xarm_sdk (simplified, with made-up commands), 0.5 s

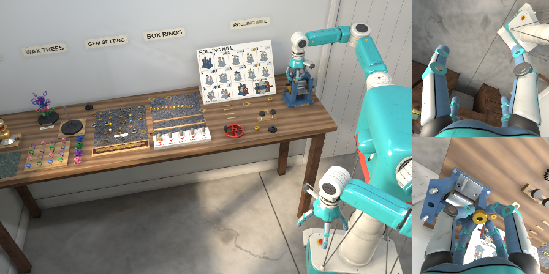R 380 -513 171, -2 0 -100, 100 8 -2, 30, tips 0 -22 123, 22 0 123, 0 22 123, -22 0 123. L 347 431 227, 1 0 -100, 0 -100 0, 126, tips 0 73 123, 73 0 123, 0 -73 123, -73 0 123. Base. Camera 579 1159 1252, 13 -73 -67, -99 -13 -5
right.set_servo_cartesian([380.2, -512.7, 170.7, -178.9, -0.2, 94.8])
right.set_gripper_position(205)
right.move_thumb(0.0, -21.6, 122.8)
right.move_index(21.9, 0.0, 122.5)
right.move_middle(0.0, 22.3, 122.9)
right.move_ring(-21.9, 0.0, 122.8)
left.set_servo_cartesian([347.5, 431.0, 227.2, -179.8, -0.3, 0.0])
left.set_gripper_position(850)
left.move_thumb(0.0, 72.7, 123.1)
left.move_index(72.8, 0.0, 123.1)
left.move_middle(0.0, -72.8, 123.1)
left.move_ring(-72.8, 0.0, 123.1)
base.move(0.0, 0.0, 0.0)

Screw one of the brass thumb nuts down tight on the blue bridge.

right.set_servo_cartesian([380.6, -513.3, 170.8, -179.2, 0.0, 74.8])
right.set_gripper_position(139)
right.move_thumb(0.0, -19.9, 123.1)
right.move_index(16.3, 0.0, 122.6)
right.move_middle(0.0, 15.1, 123.0)
right.move_ring(-20.3, 0.0, 123.0)
left.set_servo_cartesian([347.6, 431.0, 227.2, -179.8, -0.4, 0.0])
